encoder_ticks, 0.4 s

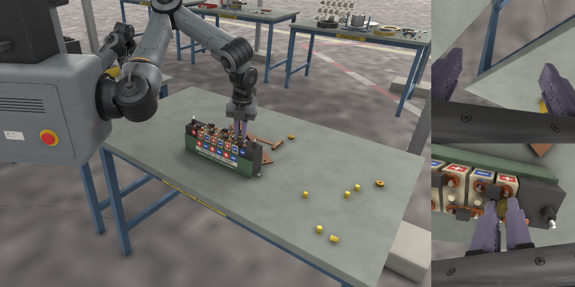R joints 123 1 90 132 66 24 -38, 202 -534 133, 0 0 -100, -18 -98 0, 13. L joints 61 -16 -22 66 5 -109 25, 674 -12 184, 36 2 -93, -6 100 0, 94. Torso joints 279. Base. Camera -724 -546 660, 85 9 -52, 11 -99 1
3448,2058,3073,3552,2798,2316,1618,13,2738,1867,1793,2798,2107,809,2333,94,279,0,0,2048

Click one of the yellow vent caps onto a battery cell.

3443,2060,3079,3555,2797,2305,1617,0,2738,1868,1794,2799,2107,808,2333,94,278,0,0,2048
